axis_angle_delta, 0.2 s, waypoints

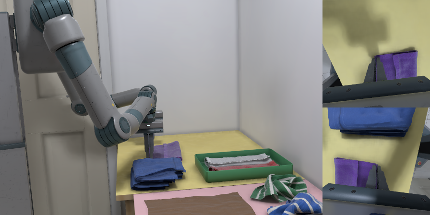R 434 -35 777, 0 0 -100, -94 33 1, 4. L 509 173 777, 0 0 -100, 94 -33 0, 4. Base. Camera -20 -1510 1267, 33 93 -17, 94 -34 -5

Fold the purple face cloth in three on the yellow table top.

right position: 0.9 -0.3 1.5; rotation: 0.33 0.94 -0.11 2.1; gripper: 0.0
left position: 0.9 -0.3 1.5; rotation: 0.34 0.94 0.00 2.3; gripper: 0.0
base: 0.0 0.0 0.0
